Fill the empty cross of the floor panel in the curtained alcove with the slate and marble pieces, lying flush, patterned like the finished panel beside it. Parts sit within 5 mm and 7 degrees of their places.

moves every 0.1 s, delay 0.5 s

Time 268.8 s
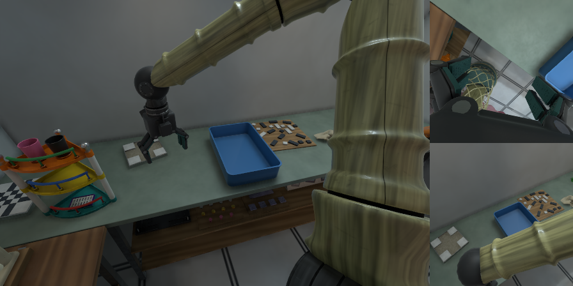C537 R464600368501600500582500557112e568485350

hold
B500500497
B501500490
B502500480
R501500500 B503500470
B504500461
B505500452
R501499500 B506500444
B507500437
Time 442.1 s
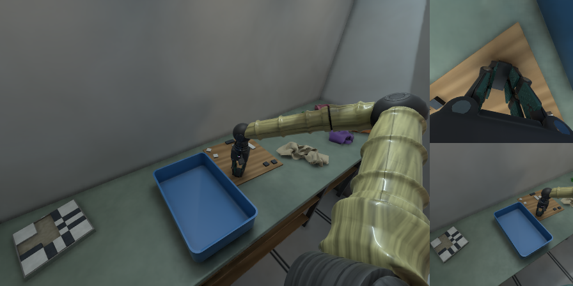C537 R534669417500600500406500534025e629561362

R465464484499503499500
R455478481500503500500
R450491478500502500500e465473519
R449498477500502500500e460477521
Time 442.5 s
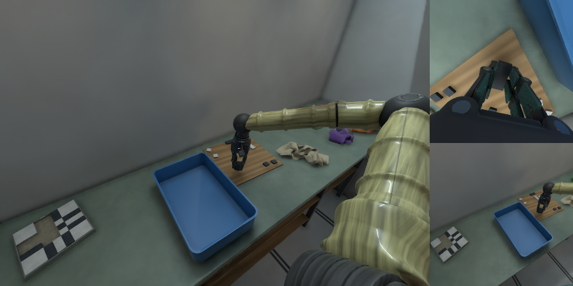C537 R532653416499600501407499536025e632559359

R449500477500502501500e457477520
R449501478500502501500e455478519
R449500477500502501500e453481517
R448500476499502501500e451482516
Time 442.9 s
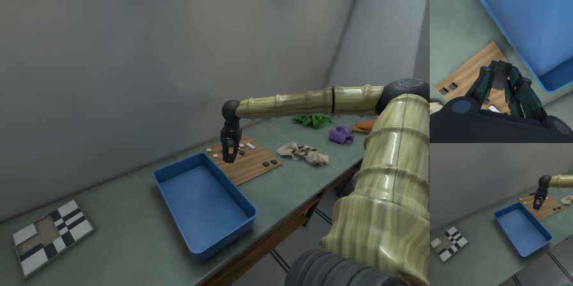C537 R516640409500600500408500539025e620546365

R448500477499503501500e450485515
R448500478e448486513
R449500477500502501500e448487510
R448499477500502501500e447490509
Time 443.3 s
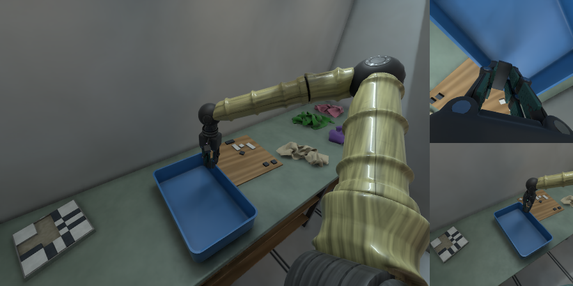C537 R494640399501600501409500542025e599537374

R448499477500503501500e447491507
R449500478e447491504
R449500478500502501500e448494502
R449500477500503501500e448497501
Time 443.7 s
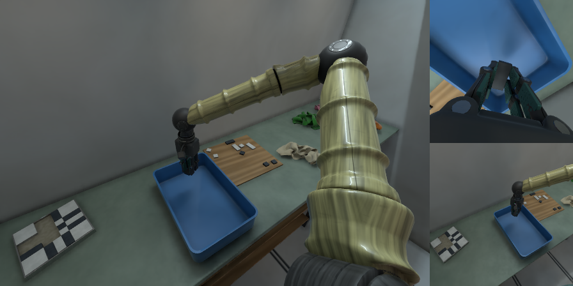C537 R475640391501600500411501545025e583531378

R449500477e448497499
R449500478500502500500e448498497
R449500478500502500500e448500495
R449499477500502501500e450501493
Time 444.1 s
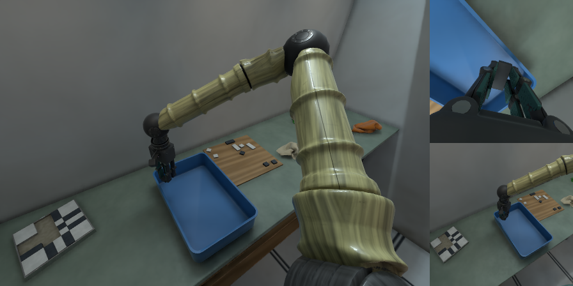C537 R450640380500600500412500548025e553526381

R450500477500503501500e451502491
R449499477500503501500e451503489
R449500478500502501500e452505488
R449500478500502501500e453506487
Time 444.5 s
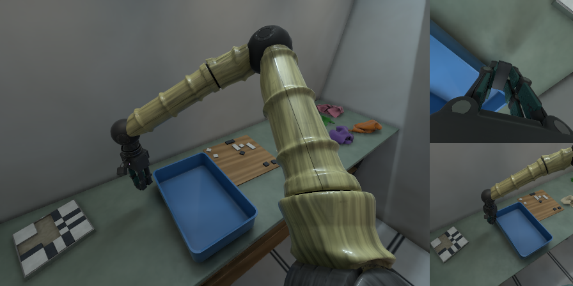C537 R428640370501600500414501551025e530525380

R450501478500502501500e453507485
R450503477500502501500e453509483
R450503477500502500500e454512482
R450505478501502500500e454514480
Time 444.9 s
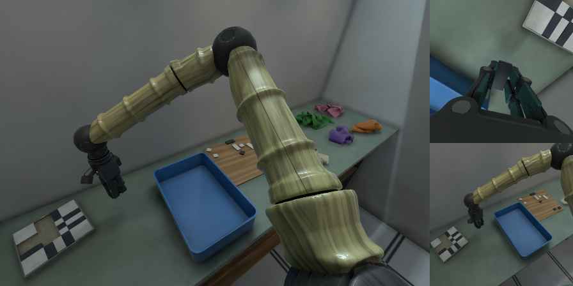C537 R408640361501600500416501554025e513525377

R450506478501503501500e456515479
R450508478500503501500
R450511479500502501500
R451515479500502501500e458524475
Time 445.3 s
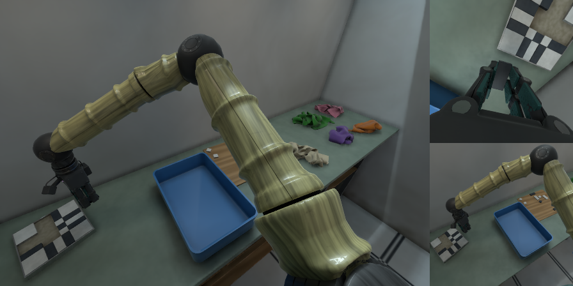C537 R384641350500600500418501557025e487531368

R453518480501502501500e460528475
R458523482501502501500
R464528485501502501500
R474529490500502501500
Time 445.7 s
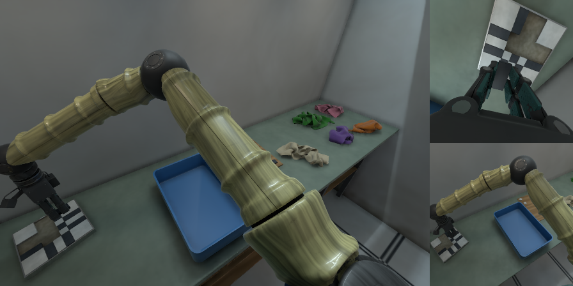C537 R365644342501600500420501560025e472536361

R485527494
R494522499501501501500
R498515500
R499509500e498508500
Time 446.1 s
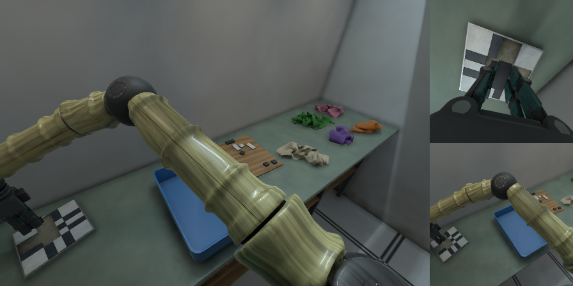C537 R345652333501600500422501562025e454548349

R500505500e501506502
hold
hold
hold
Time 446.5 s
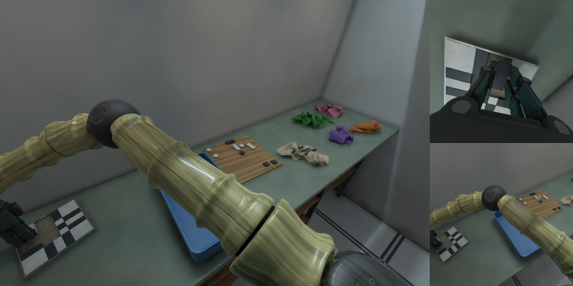C537 R337663329500600500423500564025e446557343

R500500500
hold
hold
R500501500
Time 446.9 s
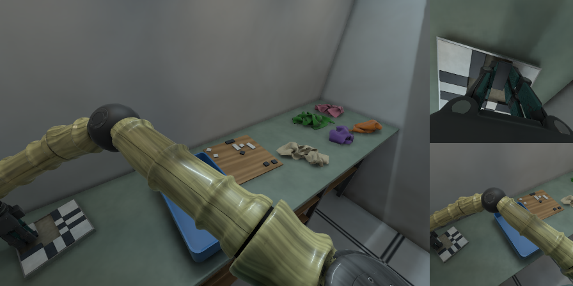C537 R336666329500600500423500564025e446559343

R500503500500501500500
R500504500
R500504500
R499502500
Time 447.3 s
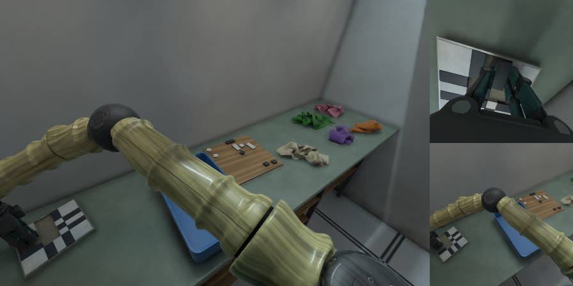C537 R336666329500600500423500564025e446560343

R498501500
hold
R500501500
hold
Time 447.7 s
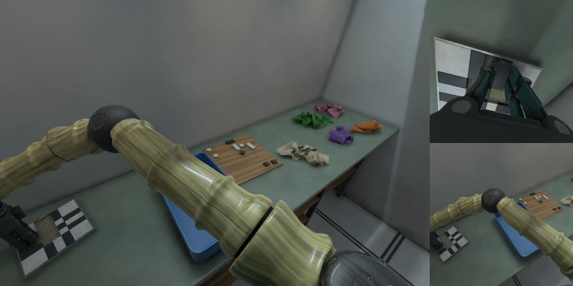C537 R336667329500600500424500565025e445560343

hold
R500500500500500500510
R500499500
R500498500
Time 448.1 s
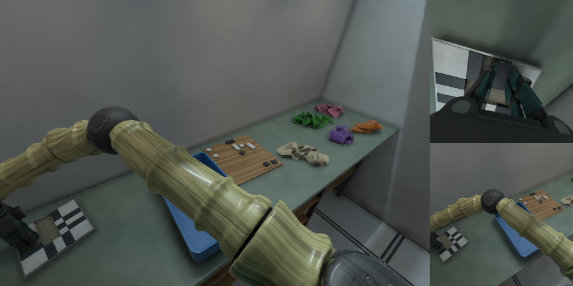C537 R336668329500600500424500565025e445561342

R500497500
R500494500
R501489500
R504481502500501500500
R509474506
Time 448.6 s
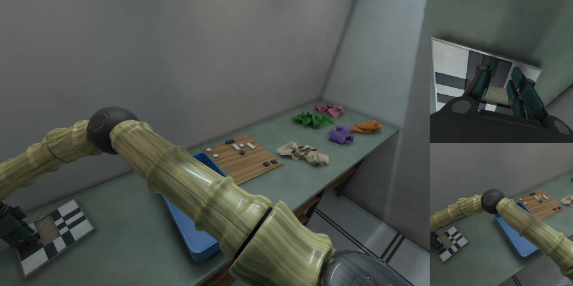C537 R336667329500600500424500565035e445561342

R518469512500501500500e519476516
R528467518499502500500e528472523
R536470524499502500500e534470526
R541476527500502500500e538473527
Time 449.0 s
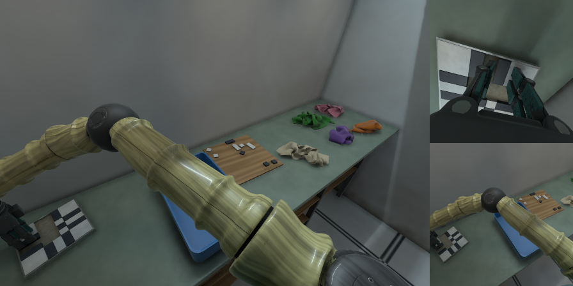C537 R336663330500600500424500565035e446557343

R543482529500502499500e540476526
R544487530500502499500e540480525
R545489531500503499500e540483524
R545491531e542485523
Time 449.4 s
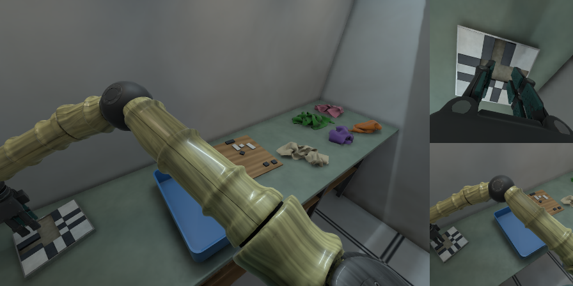C537 R345651336500600500426500567035e454548349

R545493531499502500500e542487521
R545495532499502500500e542489520
R545497533500502499500e542491518
R544497533500502499500e540493516
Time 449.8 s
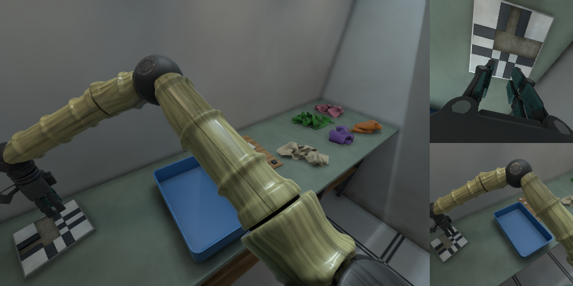C537 R364644348499600501428499569035e471537360

R544498532500503499500e542495515
R544498532e542496514
R544499532500502499500e542497513
R544499533500502499500e542498511
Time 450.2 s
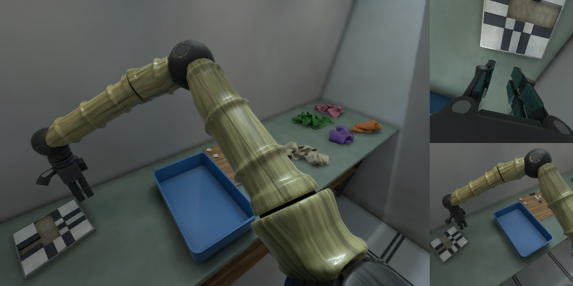C537 R386641364499600500430499572035e494530372

R543500533500502500500e541500510
R542500532500503500500e541501509
R543500533e540501507
R543500534500502499500e539501505
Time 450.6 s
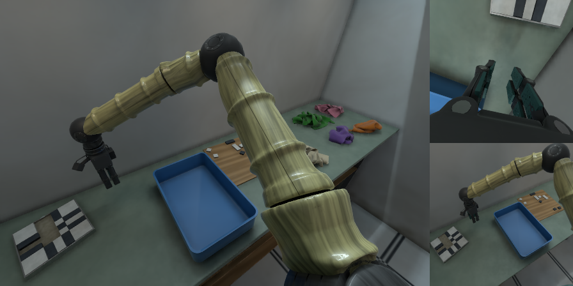C537 R405640378500600500433500574035e513528378

R543500534500502499500e539504505
R542500533500502499500e538505504
R542500534500503499500e538505502
R542499534e537505501
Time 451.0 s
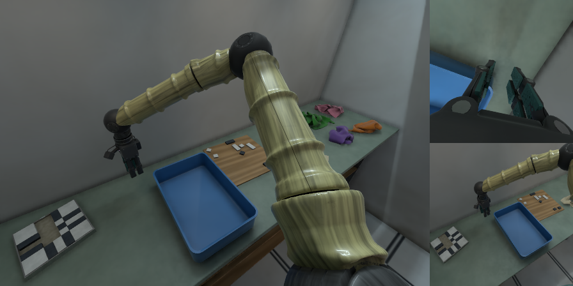C537 R424640393499600500435499576035e531529382

R542499534501502500500e537505500
R542500534501502500500e534507500
R542500535500502500500e532508499
R541500536500503499500e529508499
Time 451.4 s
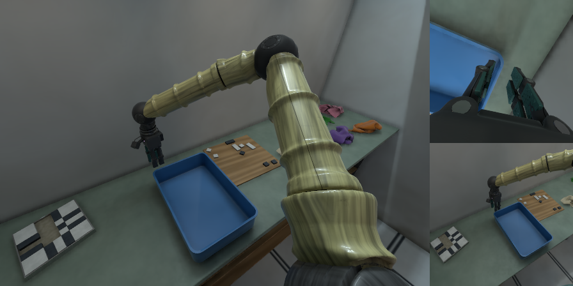C537 R440640406500600500438500578035e545530383

R541500536e528508498
R540499535501502500500e526508498
R540499534500502500500e525509497
R541499535500503499500e522508497
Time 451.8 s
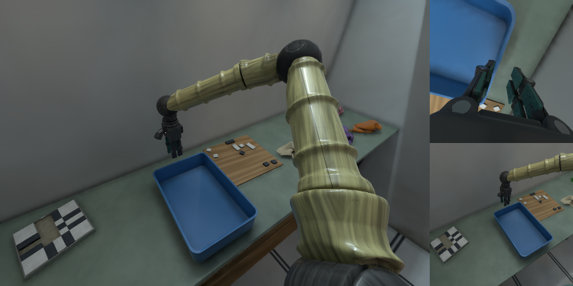C537 R461640423499600500440500580035e564534383

R541500536e519509498
R539500536501502500500e518509498
R540501536501502500500e515510499
R540503536501502499500e512512500
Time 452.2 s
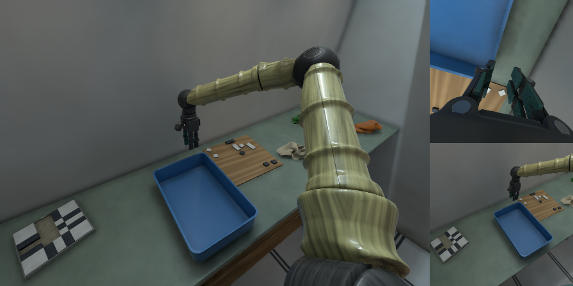C537 R479640439499600500443500582035e576538383

R539506536500503499500
R538509536
R538513536501502500500
R536519534501502500500e501518504
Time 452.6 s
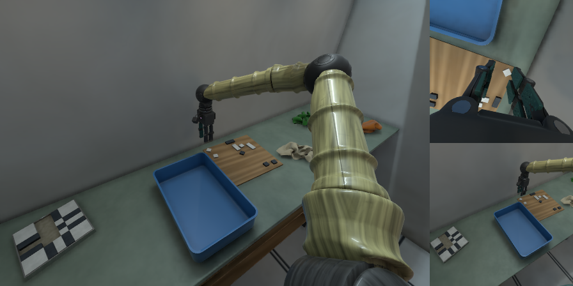C537 R497641455499600500446500584035e584542382

R532525531501502500500e498522506
R526532526501502499500e494523507
R519534519501502499500
R510532511501502500500
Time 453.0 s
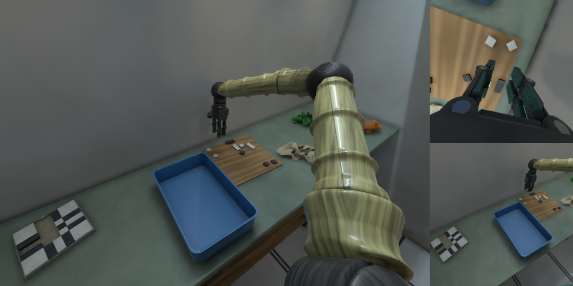C537 R514645471500600499449501586035e586548383

R504525505
R501518501
R500512500
R500506499
